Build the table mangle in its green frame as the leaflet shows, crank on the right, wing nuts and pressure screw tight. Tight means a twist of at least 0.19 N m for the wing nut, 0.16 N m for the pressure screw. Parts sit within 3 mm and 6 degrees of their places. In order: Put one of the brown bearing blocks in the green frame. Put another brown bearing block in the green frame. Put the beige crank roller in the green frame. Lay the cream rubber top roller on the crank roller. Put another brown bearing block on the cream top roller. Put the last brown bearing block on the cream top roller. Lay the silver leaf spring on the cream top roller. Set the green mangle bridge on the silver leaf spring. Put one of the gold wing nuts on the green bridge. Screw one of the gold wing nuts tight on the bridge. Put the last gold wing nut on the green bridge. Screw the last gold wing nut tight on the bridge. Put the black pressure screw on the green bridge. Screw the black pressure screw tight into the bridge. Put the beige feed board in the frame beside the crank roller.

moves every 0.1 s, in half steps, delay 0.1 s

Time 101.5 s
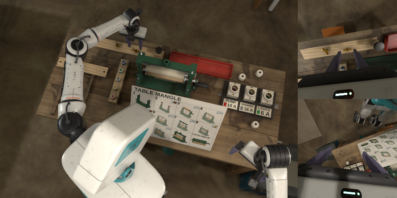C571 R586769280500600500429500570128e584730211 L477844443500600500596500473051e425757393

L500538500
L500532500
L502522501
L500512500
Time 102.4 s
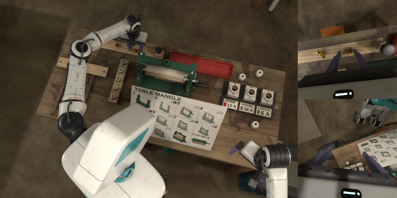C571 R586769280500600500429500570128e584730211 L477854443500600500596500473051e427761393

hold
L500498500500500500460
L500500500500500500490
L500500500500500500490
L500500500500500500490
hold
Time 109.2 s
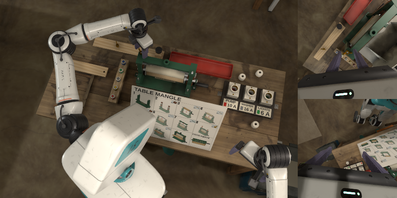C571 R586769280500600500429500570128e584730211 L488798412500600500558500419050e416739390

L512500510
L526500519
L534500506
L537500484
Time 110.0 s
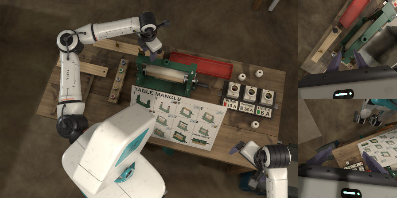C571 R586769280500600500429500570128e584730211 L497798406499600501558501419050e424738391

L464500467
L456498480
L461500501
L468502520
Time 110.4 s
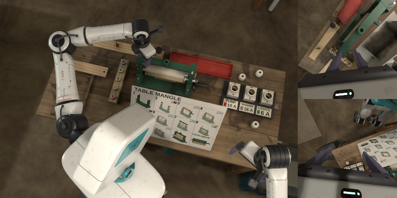C571 R586769280500600500429500570128e584730211 L490798401500600501558500418050e417739390

L488500533
L507500540
L529500536
L543502526e544488503
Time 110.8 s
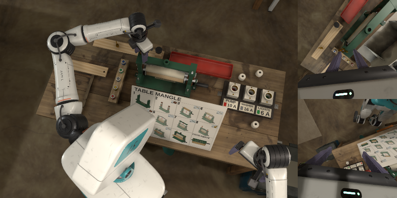C571 R586769280500600500429500570128e584730211 L488798408500600500558500419050e415740390

L543502504
L533500486
L517500468
L499500458
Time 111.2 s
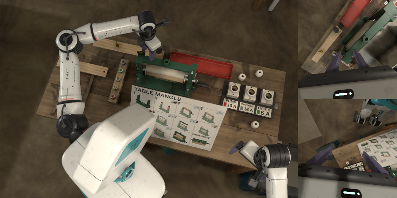C571 R586769280500600500429500570128e584730211 L496799408499600500558501419050e424738391

L478500461
L456498469
L457498489
L463502509
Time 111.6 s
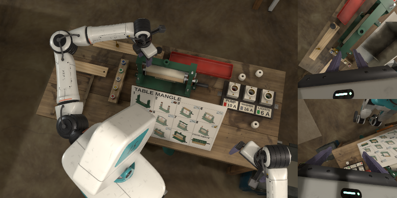C571 R586769280500600500429500570128e584730211 L491798401500600501558501418050e418738391

L479502524
L495500537
L515500539
L538502533
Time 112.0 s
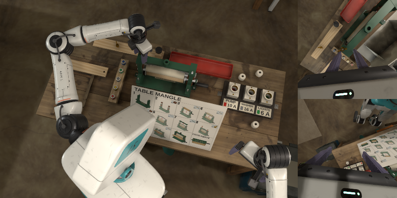C571 R586769280500600500429500570128e584730211 L487798407500600500558500419049e414739390

L545502515
L541500496
L527500477
L510500463
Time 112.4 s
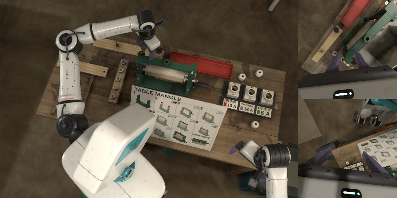C571 R586769280500600500429500570128e584730211 L496799409499600500558500419050e423739391

L488500461e478492497
L465500462
L457498479
L459500497
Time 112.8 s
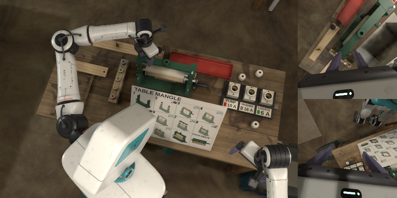C571 R586769280500600500429500570128e584730211 L492799401500600501558501418050e420738391

L470502516
L483500532
L503500538
L525502535
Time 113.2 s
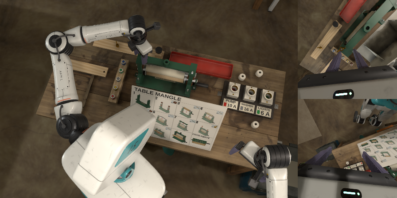C571 R586769280500600500429500570128e584730211 L487799406500600500558500419049e414739390

L539502524
L545500508
L534500489
L521500468
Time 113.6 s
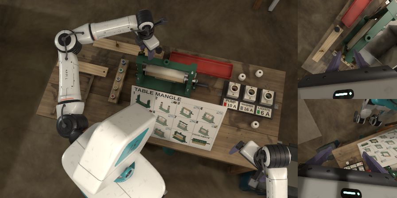C571 R586769280500600500429500570128e584730211 L495799410499600500558500419050e422738391

L500500460
L480500458
L464500471
L457500486
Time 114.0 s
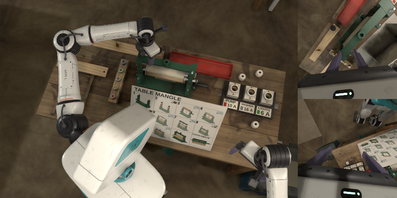C571 R586769280500600500429500570128e584730211 L494799402500600501558501418050e421738391

L462500506
L475500524
L494500534
L512500539e521492502
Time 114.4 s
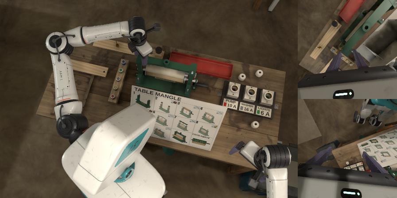C571 R586769280500600500429500570128e584730211 L487799404500600500558500418049e414740390

L515500529
L506500516
L495500511
L487500516
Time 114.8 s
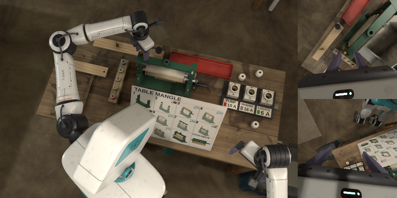C571 R586769280500600500429500570128e584730211 L489799410500600500558500419050e417739391

L490500512
hold
L500500500
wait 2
L500500500500460500500
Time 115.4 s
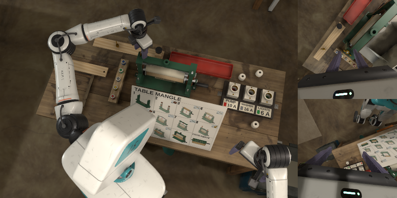C571 R586769280500600500429500570128e584730211 L487799411500600500558500419050e416739391

L500502500500428500494
L502506501500448500500
L502510501
L502508501
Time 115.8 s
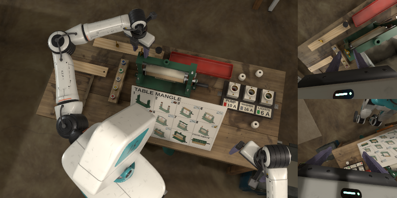C571 R586769280500600500429500570128e584730211 L487799412500600500582500443050e416739391

L500504500
hold
L500500500500500500477
hold
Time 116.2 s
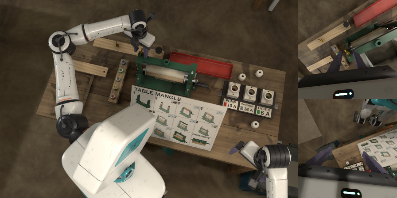C571 R586769280500600500429500570128e584730211 L488801412500600500583500444044e416740391

hold
hold
L500500500500504500500
L500500500500532500500
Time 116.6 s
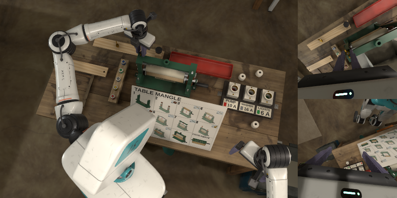C571 R586769280500600500429500570128e584730211 L488800412500600500583500444021e416740391

L500500500500560500500
L500500500500572500500e498498499
L498500499500574500500
L498500499500574500500
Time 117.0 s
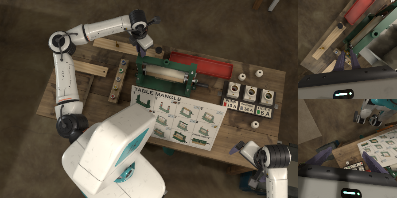C571 R586769280500600500429500570128e584730211 L488801412500600500556500417021e416740391

L500500500500574500500
L500500500500564500500
L500500500500554500500
L500500500499552502500
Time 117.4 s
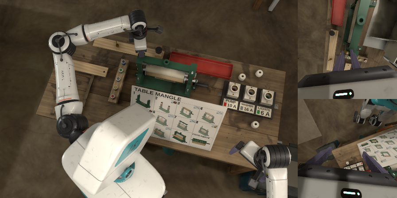C571 R586769280500600500429500570128e584730211 L488800412500600500506500400022e416741391

L500500500499548502500
L500500500500530500500
hold
hold
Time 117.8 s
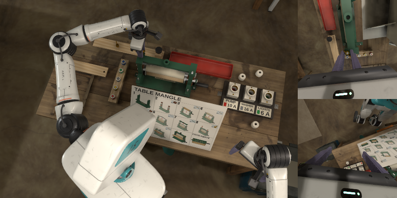C571 R586769280500600500429500570128e584730211 L488801412500600500475500403024e416742391

L500500500500502500526
hold
hold
hold
hold
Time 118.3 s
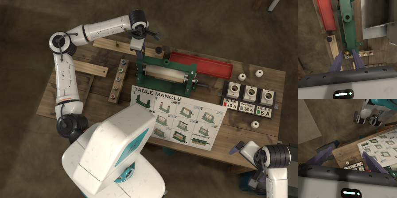C571 R586769280500600500429500570128e584730211 L488801412500600500474500403049e416742391

hold
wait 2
L500478500
L497456505e501478496
L482448519500496500500
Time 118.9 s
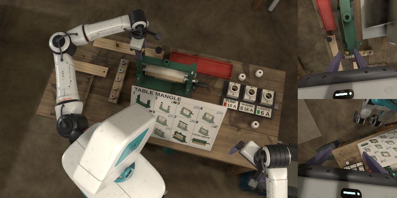C571 R586769280500600500429500570128e584730211 L488799412500600500474500404050e416741391

L465454539500490500500
L447486558500484500500
L438520569500480500500
L438546569500476500500
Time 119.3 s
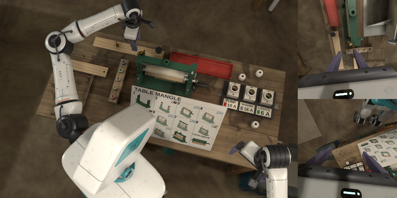C571 R586769280500600500429500570128e584730211 L481790420500600500480500402050e413739390

L441558567502476501500
L445564562502478501500
L447570558500478500500
L452578555500478500500
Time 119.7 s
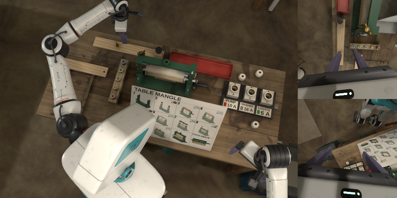C571 R586769280500600500429500570128e584730211 L467802434500600500498500400050e408744390

L454582551502478501500
L460584546503478499500
L465588542503478499500e507524504
L470586535500480500500e512524503
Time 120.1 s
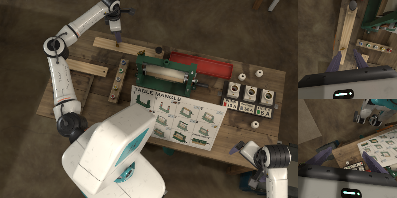C571 R586769280500600500429500570128e584730211 L457820446500600499515500401050e407751390

L477578528501484498500e514522504
L485560519503488499500e508518503
L491542511
L496530507502498501500
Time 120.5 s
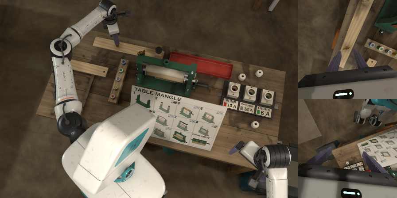C571 R586769280500600500429500570128e584730211 L452837452500600499528499404050e410755391

L498524503
L500514500
hold
hold
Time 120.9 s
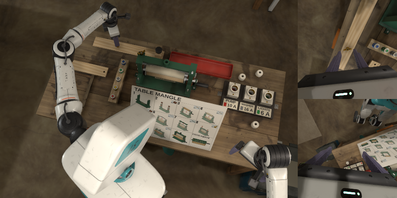C571 R586769280500600500429500570128e584730211 L451843453500600500529500404050e411758391

hold
hold
L500516500
L501532498499500497500
L501538498
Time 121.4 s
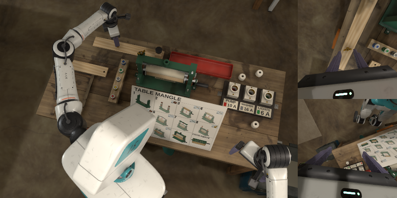C571 R586769280500600500429500570128e584730211 L451844453500600500529500404050e412758391

L502538501
L502532501
L500522500
L500512500
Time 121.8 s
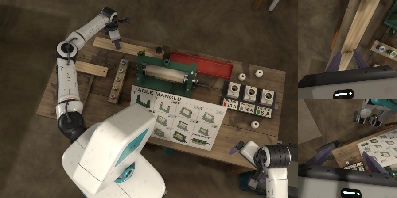C571 R586769280500600500429500570128e584730211 L451852453501600500529500404050e414762392

L500504500
hold
L500500500500500500460
L500500500500500500460
L500500500500500500460
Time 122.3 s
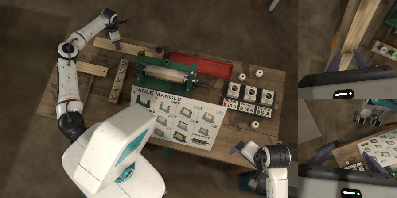C571 R586769280500600500429500570128e584730211 L451854453501600500529500404050e414762392

hold
hold
L498500499500500500490
L500500500500500500490
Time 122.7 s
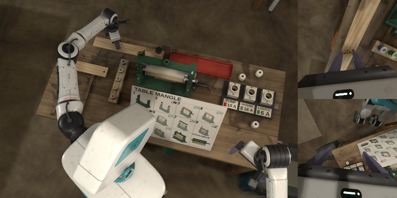C571 R586769280500600500429500570128e584730211 L451854453501600500529500404039e414762392

L500500500500500500490
hold
hold
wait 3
L500476500
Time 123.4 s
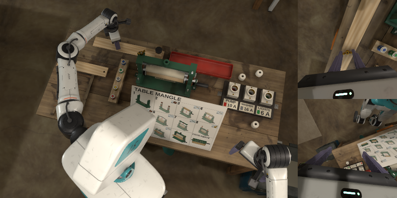C571 R586769280500600500429500570128e584730211 L451854453501600500529500404039e414762392

L504450501499498502500
L527436496500488500500
L552434491500478500500
L564434487499472502500
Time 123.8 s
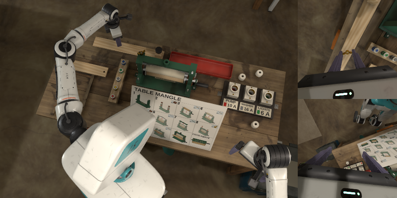C571 R586769280500600500429500570128e584730211 L455843452501600500535500406039e413759392

L569436483499468502500
L569440479500466500500
L569442476500464500500
L566446472500464500500
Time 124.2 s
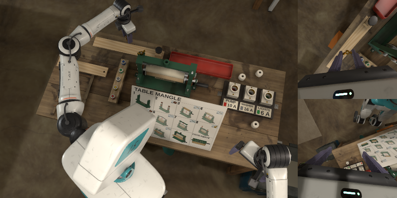C571 R586769280500600500429500570128e584730211 L470829448500600500557500418039e419753393

L567448468500464500500
L564448465498464499500
L563450463498464499500e534472499
L565452459500462500500e538466497
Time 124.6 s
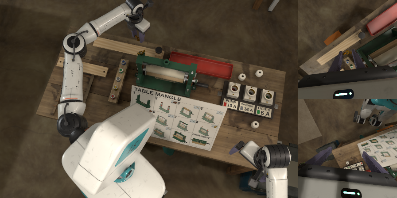C571 R586769280500600500429500570128e584730211 L485817441500600500578500437039e426748393

L565452456500462500500e537472495
L563454455500464500500
L563456455500464500500
L564458451498464499500
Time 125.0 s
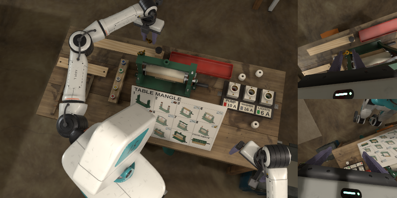C571 R586769280500600500429500570128e584730211 L499807431500600500592500461039e434742392

L563460448498464499500
L561460447500464500500
L561462447500462500500
L561464444498462499500
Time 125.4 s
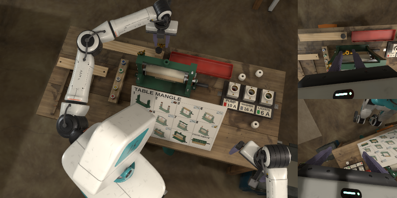C571 R586769280500600500429500570128e584730211 L513798420500600501599500489039e443737389

L562466443498464499500
L560470442500464500500
L560472442500464500500
L559474440500464500500
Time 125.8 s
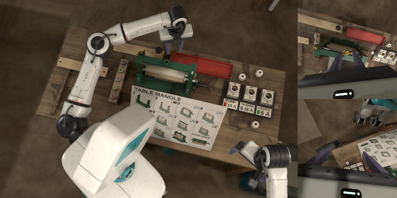C571 R586769280500600500429500570128e584730211 L526791407500600500598500517039e454733385

L560478439500464500500
L561486437500466500500
L557494439500468500500
L545510450500478500500
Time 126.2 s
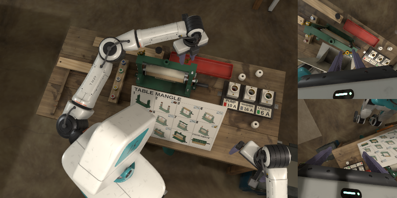C571 R586769280500600500429500570128e584730211 L540786393500600500590500543039e466730378

L532522466498488499500
L517528482
L506524494e502504501
L500514500
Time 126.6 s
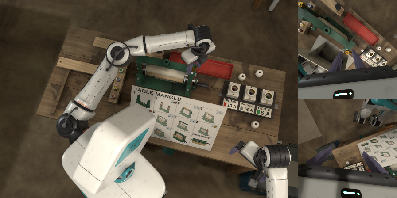C571 R586769280500600500429500570128e584730211 L546791386500600500586500550039e472731375

L500504500
hold
hold
L500508500502500501500
L500516500
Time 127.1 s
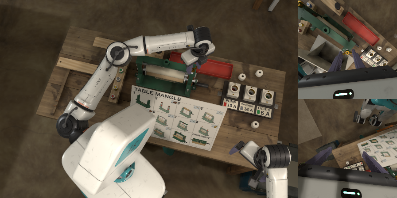C571 R586769280500600500429500570128e584730211 L546792386500600500586500550039e472731375

L500518500503500499500
L502516501503498499500
L500514500
L500512500
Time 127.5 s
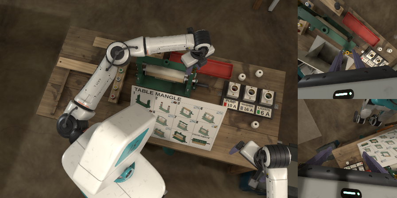C571 R586769280500600500429500570128e584730211 L546796387500600502586499551039e471733375

L499512502
L500512500500502500500
L500508500500510500500
L500508500499524502500
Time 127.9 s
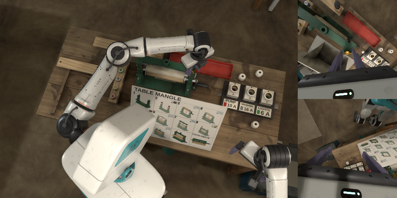C571 R586769280500600500429500570128e584730211 L546798387500600502586499551039e471734376

L500508500499558502500
L500508500499592502500
L500508500499608502500
L500508500501610503500
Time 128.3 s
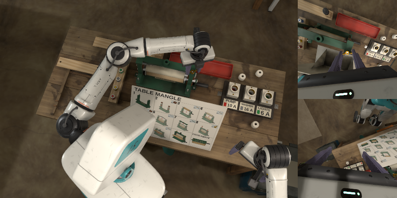C571 R586769280500600500429500570128e584730211 L546798387500600501599500511039e471735376

L500508500501608503500
L500506500499608502500
L500506500499610502500
L500506500501602503500
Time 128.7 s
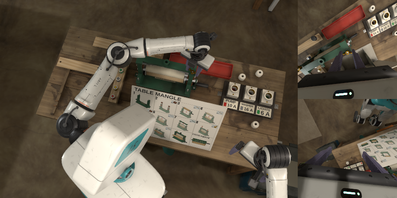C571 R586769280500600500429500570128e584730211 L546798387500600502575501434039e471736377

L500506500499564502500
hold
hold
L500506500500502500500
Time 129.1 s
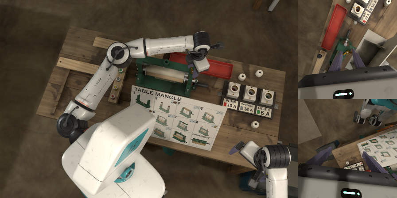C571 R586769280500600500429500570128e584730211 L546798386500600501536501407039e471737377

hold
hold
L500500500
hold
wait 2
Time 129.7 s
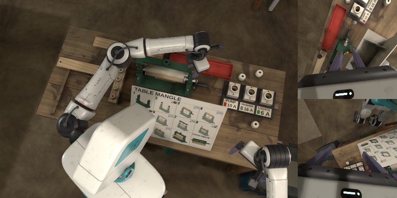C571 R586769280500600500429500570128e584730211 L546798386500600501535501406039e471737377

L500500500500500500514
L500500500500500500511
hold
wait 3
L502500501
